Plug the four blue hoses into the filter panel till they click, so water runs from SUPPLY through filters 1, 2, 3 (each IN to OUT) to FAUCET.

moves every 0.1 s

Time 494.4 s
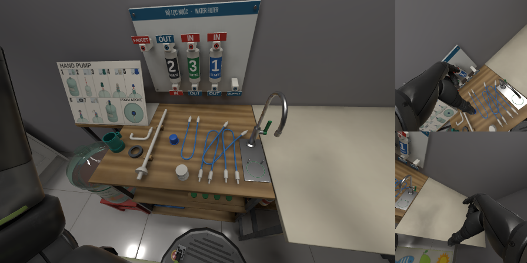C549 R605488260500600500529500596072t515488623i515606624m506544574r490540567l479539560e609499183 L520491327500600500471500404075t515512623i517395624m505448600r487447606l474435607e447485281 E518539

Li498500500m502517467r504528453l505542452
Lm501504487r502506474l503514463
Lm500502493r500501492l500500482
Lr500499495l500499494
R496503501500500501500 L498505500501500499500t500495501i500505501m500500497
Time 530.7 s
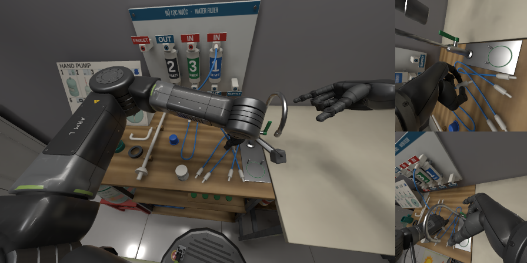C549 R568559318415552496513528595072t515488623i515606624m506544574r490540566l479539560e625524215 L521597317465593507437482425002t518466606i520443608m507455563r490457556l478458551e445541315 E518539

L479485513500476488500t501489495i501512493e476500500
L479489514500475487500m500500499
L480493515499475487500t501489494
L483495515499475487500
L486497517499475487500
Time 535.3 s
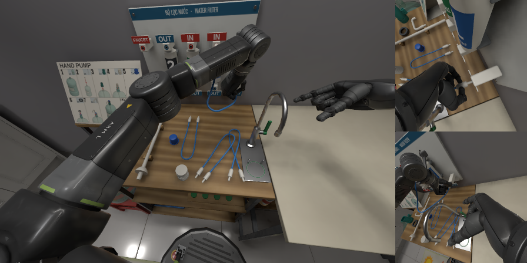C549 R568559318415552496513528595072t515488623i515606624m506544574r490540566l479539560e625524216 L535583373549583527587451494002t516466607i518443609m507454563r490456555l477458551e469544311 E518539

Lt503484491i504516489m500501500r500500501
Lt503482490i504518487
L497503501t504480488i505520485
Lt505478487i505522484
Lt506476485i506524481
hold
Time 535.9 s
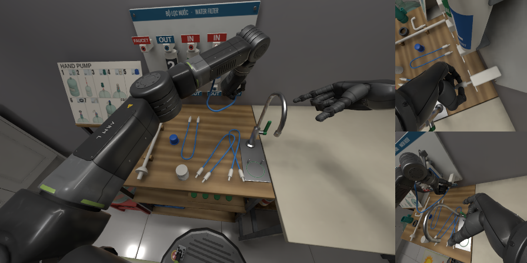C549 R568559318415552496513528595072t515488623i515606624m506544574r490540566l479539560e625524216 L535583374549583527587451494002t516466606i518443609m507455563r490456556l478458551e470543311 E518539

hold
L497502496
L497502492
L497502488
L497502487
L497500489t504480488i505520485r500500499
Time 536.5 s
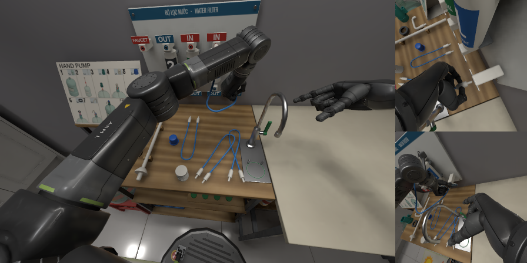C549 R568559318415552496513528595072t515488623i515606624m506544574r490540566l479539560e625524215 L535584370549583527587451494002t517466607i518443609m507455563r490456556l478458551e467544311 E518539

Lt503484491i504517489m500499498r500500498l500500499
Lt503488494i503513492m500499499
L497501497t502488494
Lr500500501l501500500
hold
hold
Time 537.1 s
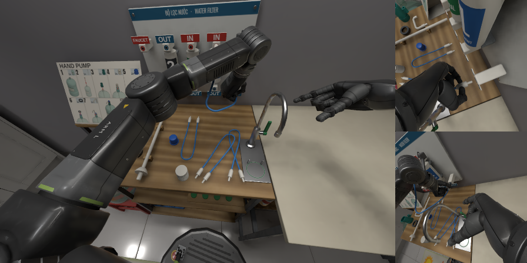C549 R568559317415552496513528595072t515488623i515606624m506544574r490540566l479539560e625524215 L534583370549583527587451494003t517466607i518443609m507454561r490457555l478458550e466544312 E518539

L499500499501499499500
L499500502502498499500
L500500504
L499501504501498500500
L498501505e523496491
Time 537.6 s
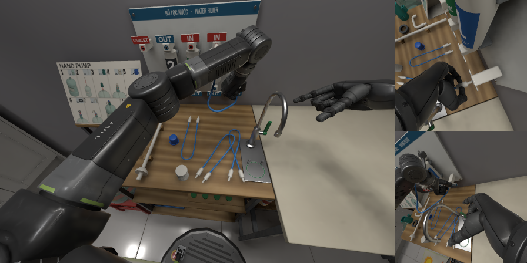C549 R568559317415552496513528595072t515488623i515606624m506544574r490540566l479539560e625524215 L535583372548582530587451496003t517466607i518443609m507454562r490457556l478458550e468544311 E518539

L496501504e521495492
L496500504t503487493i503514491m500501501l500501501
L496501503t504485492i504516489
Lt504482490i504518487
Lt504480488i505520485
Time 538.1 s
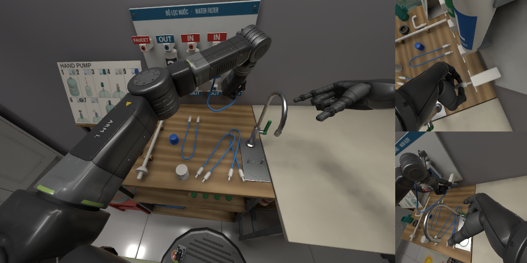C549 R568559318415552496513528595072t515488623i515606624m506544574r490540566l479539560e625524216 L535583374548582530587451496002t515466606i518443609m507455562r490457556l478459551e470541311 E518539

Lt504478487i505522484
Lt506476485i506524482
hold
hold
L497502497t505476485
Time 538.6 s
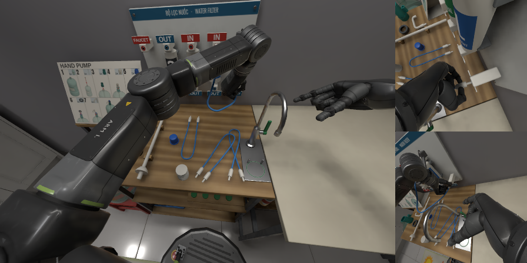C549 R568559318415552496513528595072t515488623i515606624m506544574r490540566l479539560e625524216 L535583374548582530587451496002t515466606i518443609m507455562r490457556l478459551e470542311 E518539

L497502492
L497502489
L497501487
L497500489t504479487i505521484
Lt503483490i504517488m500499499r500499499l500499499
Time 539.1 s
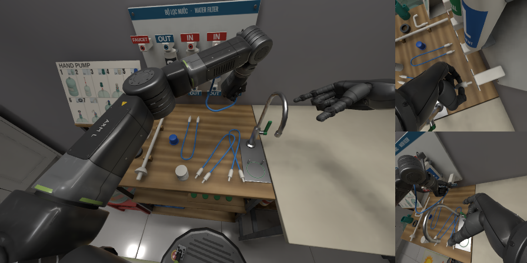C549 R568559317415552496513528595072t515488623i515606624m506544574r490540566l479539560e625524215 L535583370548582530587451496002t516466607i518443610m507455562r490457556l478458551e466542311 E518539

Lt503488494i503514492
Lr500500499
Lr500501500l501500500
hold
L497500497
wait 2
Lt502487493m500501501
hold
L498501498
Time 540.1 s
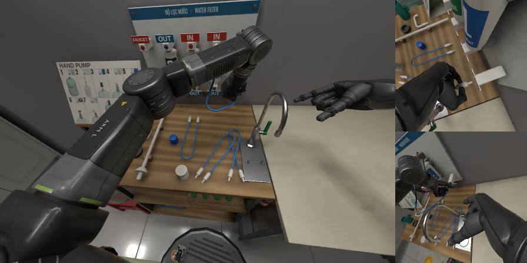C549 R568559317415552496513528595072t515488623i515606624m506544574r490540566l479539560e625524215 L534583370548582530587451496002t517466607i518443610m507455562r490457555l478458550e466542311 E518539

L499500500
L499500503
L499500504
L497501505
L497501505
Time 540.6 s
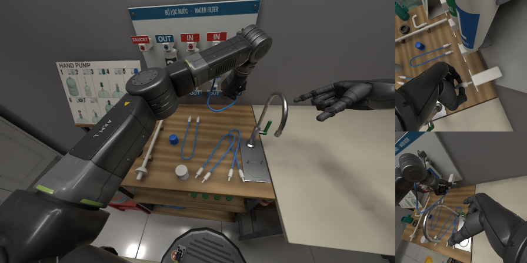C549 R568559317415552496513528595072t515488623i515606624m506544574r490540566l479539560e625524215 L535583372548583530587451496002t517466607i518443610m507455562r490457555l478458550e468542311 E518539

L496501504
Lt503485492i503516490l500500501
Lt504483491i504518488
Lt505481489i505520486
Lt506479487i505522484
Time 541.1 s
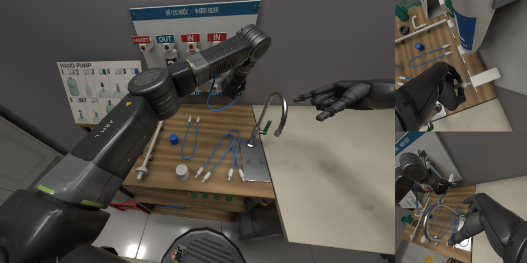C549 R568559318415552496513528595072t515488623i515606624m506544574r490540566l479539560e625524216 L535583374548583530587451496002t514466606i518443610m507455562r490457555l478458551e470542311 E518539

Lt506477485i506523481
Lt506476484i506524480
hold
Li506524481
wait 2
L497502496
